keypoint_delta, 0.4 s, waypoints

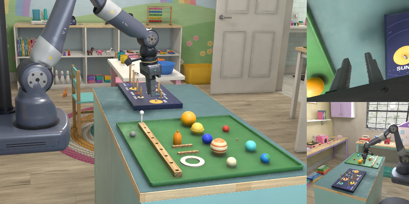R 5 422 1541, 9 99 4, -37 0 93, 28. Base. Camera 523, 1 29 96, 100 -3 0

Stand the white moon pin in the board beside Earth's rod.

R471498378490500486512500501 B500500500
